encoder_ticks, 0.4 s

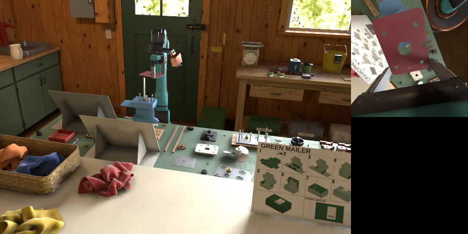R joints -14 0 76 0 103 -60, 619 136 431, 0 0 -100, -96 28 -1, 101. Base. Camera 2351 628 967, -89 -20 -41, -22 97 2
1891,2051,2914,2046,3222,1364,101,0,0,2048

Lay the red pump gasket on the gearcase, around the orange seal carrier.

1940,2022,2944,2048,3222,1170,93,0,0,2048
